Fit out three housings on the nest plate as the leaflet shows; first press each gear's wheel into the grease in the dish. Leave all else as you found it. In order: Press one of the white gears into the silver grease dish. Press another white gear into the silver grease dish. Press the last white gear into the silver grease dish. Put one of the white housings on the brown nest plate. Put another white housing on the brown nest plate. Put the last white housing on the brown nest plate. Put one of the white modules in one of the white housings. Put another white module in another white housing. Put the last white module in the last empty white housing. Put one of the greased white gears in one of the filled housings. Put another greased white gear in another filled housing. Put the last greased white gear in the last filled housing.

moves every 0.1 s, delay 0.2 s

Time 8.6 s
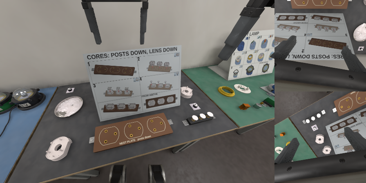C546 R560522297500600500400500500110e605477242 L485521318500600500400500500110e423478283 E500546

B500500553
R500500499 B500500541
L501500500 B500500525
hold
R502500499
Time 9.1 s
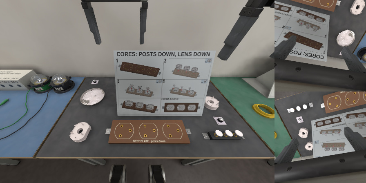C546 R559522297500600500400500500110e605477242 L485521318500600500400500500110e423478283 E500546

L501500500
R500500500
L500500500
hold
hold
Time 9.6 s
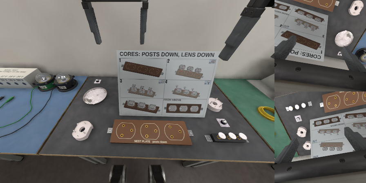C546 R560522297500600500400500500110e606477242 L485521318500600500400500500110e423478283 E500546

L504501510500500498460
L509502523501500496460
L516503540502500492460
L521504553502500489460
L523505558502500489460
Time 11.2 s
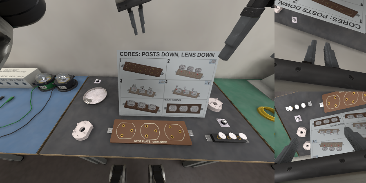C546 R560522297500600500400500500110e605477242 L500523355524597504403524502020e448493296 E500546

R511502498501506499500e503501491
R515503498501508499500e504502488
R519503497502510499500e506504486
R522504495502512499500e507506484
R524506494501514499500e507507483
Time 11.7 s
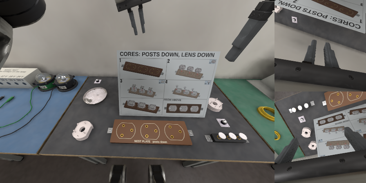C546 R566523296501600501401501511110e607478239 L500523355524597505403524502020e448493297 E500546

R526508493501515499500e508509482
R527509492502515499500e509511480
R527511490501516500500e509513480
R526514489501517500500e509515480
R525517488501517501500e510518481
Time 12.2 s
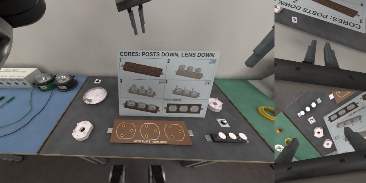C546 R580527292503600504408501538110e612483229 L500523355524597505403524502020e448493297 E500546

R522520488500517502500e510520482
R519522488499516502500e510522485
R516524489499515502500e510524487
R512525490499514502500e510525489
R507526491499513503500e509525492
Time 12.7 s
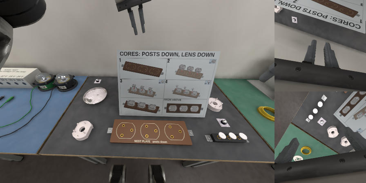C546 R592538286501600504425498566110e618494218 L500523355524597504403524502020e448493296 E500546

R503527493499512503500e509527494
R500527494498510503500e508527499
R496526496498508502500e507525503
R493525498498507501500e507524505
R491523499498506501500e506522507
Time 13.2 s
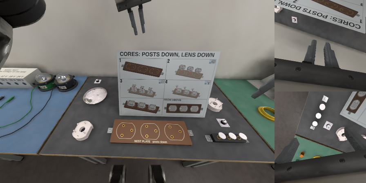C546 R594553281495600502442496581110e622509214 L500523355524597505403524502020e448493297 E500546

R489521500499505501500e505521508
R488519501499504500500e505520510
R487517501499503500500e504517511
R488515501499502499500e503512511
R488512501e502510513
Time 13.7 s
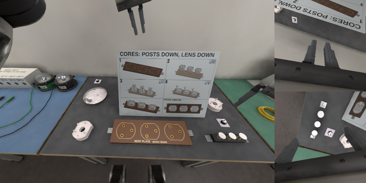C546 R589565281494600500450497587110e626521218 L500523355524597505403524502020e448493296 E500546

R489510502500501498500e503508511
R491509502e502506510
R492508501500501498500e502504509
R493506501e501503510
R494504501500500498500e501503507
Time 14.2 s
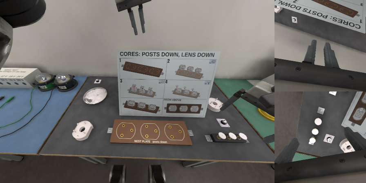C546 R583571282497600499452499588110e627526225 L500523355524597505403524502020e448493296 E500546

R496503501e501502505
R497503500501500499500e500502503 Le498496498
R497502500
hold
hold
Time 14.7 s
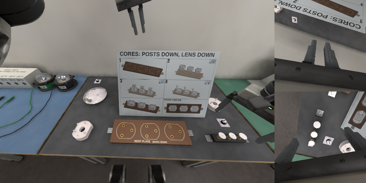C546 R580573283500600500452500588110e627528228 L500523355524597505403524502020e448493296 E500546

hold
hold
R501501500500500500460 L500500491500498496500
R501503499500500500460 L499500481498495491500
R499504498500500500460 L497500472497493487500
R500505499500500500460 L498502465496492484500
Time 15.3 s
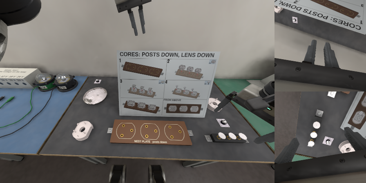C546 R580574283500600500452500588110e627528228 L500524354526596505404526501020e444492296 E500546

R501506499 L497506462494491481500
R500507498 L496516460492490478500
R500508498 L495525459491489476500e437526481
R501509498 L494532458489489475500e440534478
R501509498 L493536457487490474500e444543475
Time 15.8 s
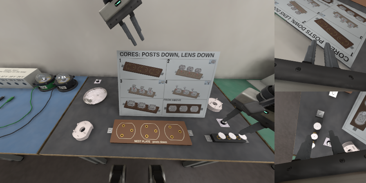C546 R580577282500600500452500588040e627528227 L499527335555584503418554482020e412496291 E500546

R500509498 L492538458486492473500e450549472
R501509498 L492538459486493473500e459552470
R501508498 L492533463487494476500e467549469
R501506498 L493529468489496480500e477542472
R501506498 L493526471489497481500
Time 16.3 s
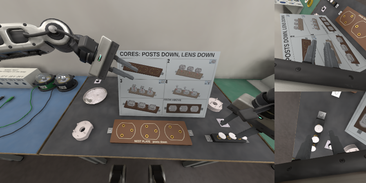C546 R581582281500600500452500588040e627528225 L495547312588548501458578454020e384518277 E500546

R500506498 L494525473489498482500
R500505499 L493523474490499484500
R501505499 L493522476491500485500
R501505499 L495518481493500487500
R500503499 L496513486495499491500
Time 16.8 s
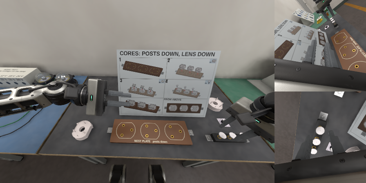C546 R581584280500600500453500588040e627528224 L491560296599514500489576436020e374540261 E500546

L498507493497499495500
hold
L500500500500501500500
hold
hold
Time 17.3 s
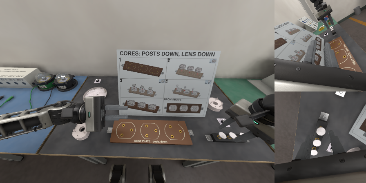C546 R581586279500600500453500588040e627528223 L489566290600499501501571430020e374549254 E500546

R500505501
R500511501
R500516501
R500517501
R500513500
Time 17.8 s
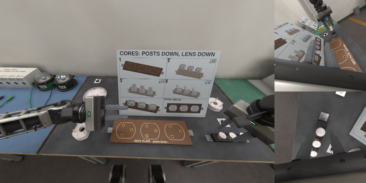C546 R581588279500600500453500588040e627528224 L489566290600499500500571430020e374548255 E500546

R500508500
R500504500500500499500
hold
hold
hold
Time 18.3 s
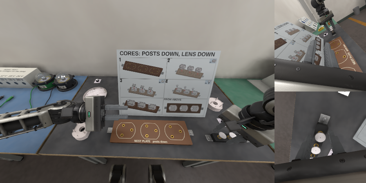C546 R581594280500600500453500588040e627528225 L489566290600499500500571430020e374548255 E500546

R500500500500500500460
hold
hold
hold
R500497500
R500493500
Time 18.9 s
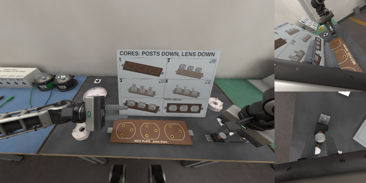C546 R581594280501600500453500588023e627528226 L489566290600499500500571430020e374548255 E500546

R498486500500501502500 Le501503497
R494477501500503504500
R484475501499507508500
R471480503497512515500
R461486505496517521500
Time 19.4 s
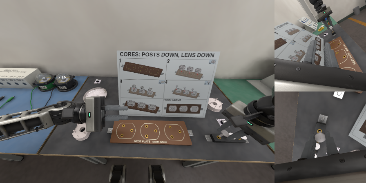C546 R579587280496600500456498590023e627528224 L489567290600499500500571430020e374550254 E500546

R455489505495519524500 L501499500
R453491505493519526500
R453491505491519526500
R453491505490519526500
R453490505488518526500 L499499500
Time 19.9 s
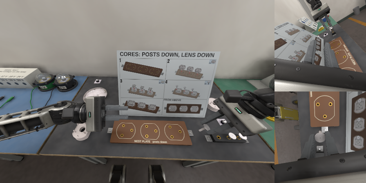C546 R556580283456590498489497599023e627528228 L489566290600499500500571430020e374550254 E500546

R454489506486516526500
R454489506485514526500
R455489505484513526500
R456488505482511526500 L500499500
R456488505481509526500e494511533
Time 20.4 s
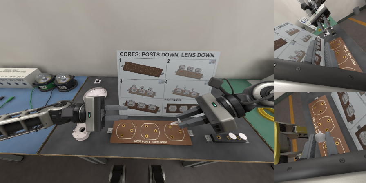C546 R530574286418558498515524596023e627529236 L489566290600499500500571430020e374550254 E500546

R457488505480508526500e491515535
R459489506481506524500
R460490505483504522500
R466492504487503517500 L500499500
R476496502493502510500
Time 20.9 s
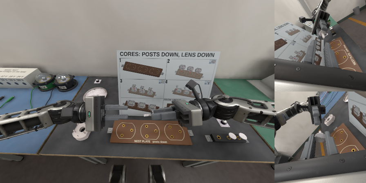C546 R507567289401514498507563578023e622537254 L489566290600499500500571430020e374550254 E500546

R486498500497501504500
hold
hold
hold
hold
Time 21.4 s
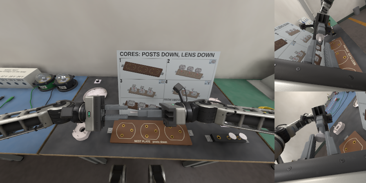C546 R498565290400501500501571571023e617548262 L489565290600499500500571430020e374549254 E500546

L505500500
L510500499
L516499499
L518499500499500500500
R500500500500500501500 L514499500
L509499500
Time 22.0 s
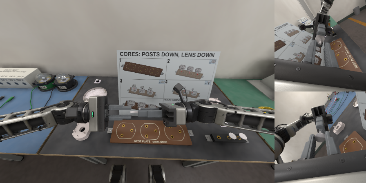C546 R498565290400501500501571571023e617548262 L493565290600499500500571430020e375552257 E500546

hold
L501500500
hold
hold
L500500500500500500480
hold
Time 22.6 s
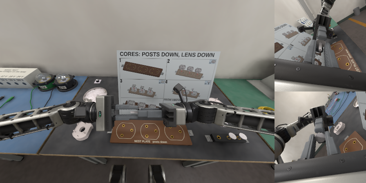C546 R498565289400500500500571571023e617548262 L498565290600499500500570429020e378554260 E500546

hold
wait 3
R500500500500500500517
hold
hold
hold
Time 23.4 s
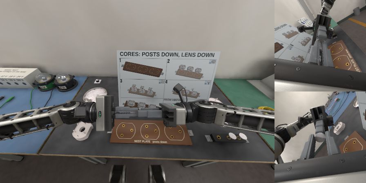C546 R498565289400500500500571571039e617548262 L498565290600499500500570429005e378554260 E500546

R504500500 L498501500
R512500500 L495501501
R524502499500500497500 L488502506500500505500
R537504498501500492500 L477505514501501512500
R547507497503499485500 L466508524501501520500
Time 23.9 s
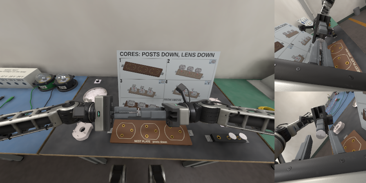C546 R502565289400500500500571571040e618547260 L496565290600500500499570429005e377553260 E500546

R552511494504498476500 L457511532501501529500e490462497
R556514493504498470500 L451513538501500534500
R558515493504498467500 L448514541500499535500
R559516494504498466500 L447513542500499535500
R560516494504498466500 L446513541501500536500
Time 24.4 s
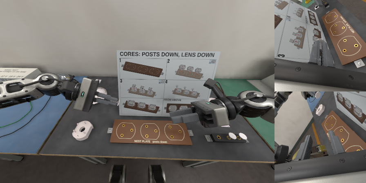C546 R529570287408539499526561575040e627531238 L474571306588547499466563431005e372536259 E500546

R561514494504497466500 L446512541501501536500
R562513494503496466500 L445511541501501536500e517482529
R563512493502496466500 L445510540500501535500
R563511493502495465500 L446509539500501534500
R559511494502495467500 L454513533500501530500
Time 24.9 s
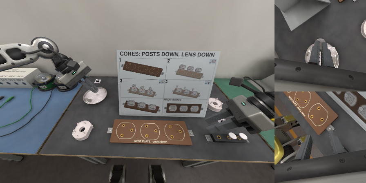C546 R563578283450586500551530580040e626526221 L443577329540592500434529431005e377526269 E500546

R553512495501496472500e499499495 L468520524500501522500
R540512496500497479500e500501496 L482522514500502513500
R522511498500498487500 L493520505
R509508499500498494500 L499515501500501501500
hold
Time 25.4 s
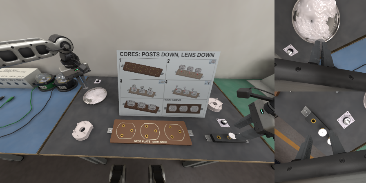C546 R590585279497600500554502584040e625525216 L424585343500600500427500432005e387523281 E500546

R500501500
L502500499500500500500
hold
R500500500
R500503500 L501504499
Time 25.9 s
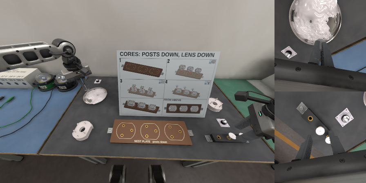C546 R591586279500600500553500585040e626525216 L425588343500600500427500432005e387524282 E500546

R500508500 L502510496
R500513500 L502517495
R499517500 L500522497
R499517500 L499521499
R500512500 L500514500
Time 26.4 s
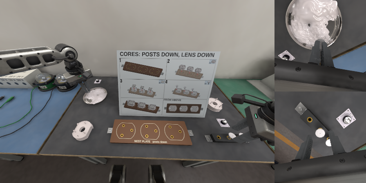C546 R591590279500600500553500585040e626525217 L425593341500600500427500432005e387526282 E500546

R500506500 L501507500
hold
R500500500
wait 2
L500502500
L500503500
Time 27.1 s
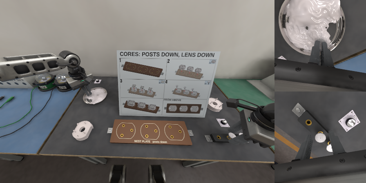C546 R591595279500600500553500585040e626525218 L425599341500600500427500432005e387528282 E500546

hold
hold
R500500500500500500460 L499503500500500500514
hold
hold
hold
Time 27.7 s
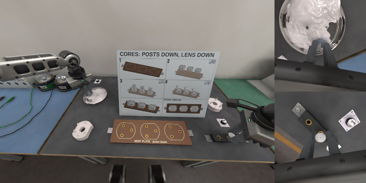C546 R591595279500600500553500585024e626525218 L425599341500600500427500432019e387528282 E500546

R500497500 L501496500
R500493500 L501490500
R496485501500501502500 L502480499500500499500
R489476501500501505500 L505468495500500496500
R474474502499501512500 L515466487500500489500
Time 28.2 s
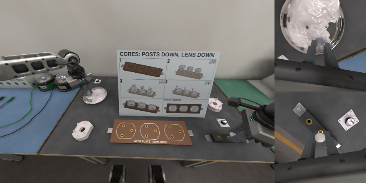C546 R591592279500600500553500585023e626524218 L425597341500600500427500432019e387528282 E500546

R456479504499503522500 L529472476500500479500
R441484506499504529500 L540480468500499471500e479503471
R434487507499504532500 L545485463499499467500
R431488508498504534500 L547486460499500465500
R431487508497504535500 L548486460499500464500
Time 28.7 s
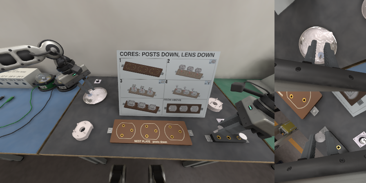C546 R568581282464593500553520582023e626525220 L440582329535594501432526432019e379526272 E500546

R432486507496504535500 L547485460499499464500
R433485507496504535500 L546484460499499464500
R434484507496503535500 L545483459499500464500
R435483508496502535500 L544482460499500464500
R438484508496503533500e488524551 L542483463499499467500
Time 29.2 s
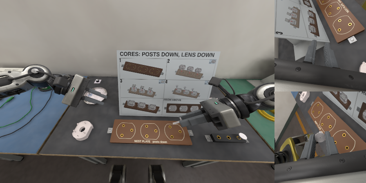C546 R531573286415553499533555576023e627529233 L465573307586552500462562431019e371533255 E500546

R442487507496503530500e483534548 L540486468499499471500
R453491506497502522500e480540537 L534490477499500478500
R468495504498501513500 L525494487500500488500
R482498501499501506500 L515497494500500495500
R493500500
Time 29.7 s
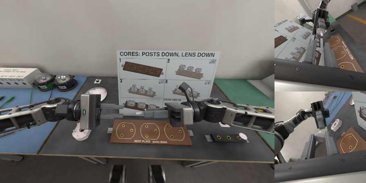C546 R501565289400503500502570571023e620544258 L486565290600503500498571429019e372544253 E500546

hold
hold
L500500500
L503500500
L507500500
L513500500e507512507
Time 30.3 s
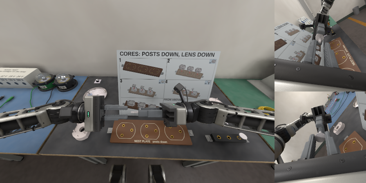C546 R498565290400500500500570571023e617549261 L489565289600500500500571429019e373547255 E500546

L518500500e509516509
L517500500500500499500e509514510
L512500500e507510507
L506501501e504506503
hold
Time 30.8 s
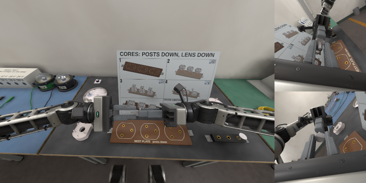C546 R498565290400500500500570571023e617549261 L497565289600499499500571429019e377553259 E500546

L500500500
hold
hold
L500500500500500500481
hold
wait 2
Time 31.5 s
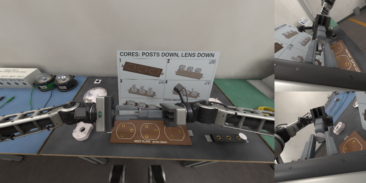C546 R498566289400500500500570571024e617549261 L498565289600499500500571429006e378555260 E500546

hold
hold
R500499500500500500517
hold
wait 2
R504501500 L498500501
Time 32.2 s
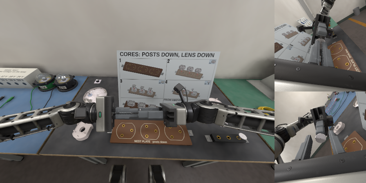C546 R498565289400501500501571571040e617549261 L498565289600499499500571429005e378555260 E500546

R511501500 L495500501500500501500
R524501499501500498500 L488502505500500505500
R539504498501500493500 L478505511500500512500
R551507496502499485500 L468508520501500520500
R558511494504499476500 L460511528501501528500e489461497
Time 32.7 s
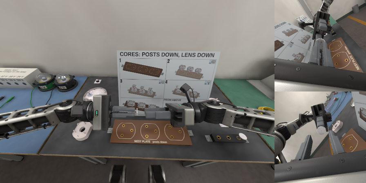C546 R506566289400503500502570572040e620546256 L494566291600505499496571429005e376552259 E500546

R562514494504499470500 L455513533501501533500e495469501
R564516493504498467500 L451514535501500535500e499476505
R566516493504497466500 L450513536500499536500e503480512
R567515493504497466500 L449512535500500536500e507482519
R568514494503497466500 L449512535501500536500
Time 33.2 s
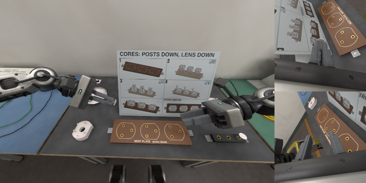C546 R539572286414551500533555576040e627528231 L470572308581558500458559431005e372534258 E500546

R569513494503497465500 L448511535501501536500
R570513493503496465500 L448510535500501535500
R571511493502495466500 L449510534500501534500
R567511494501495468500e497495491 L457513528500501530500
R560512495501496471500e498498493 L469519520500501522500e515494518
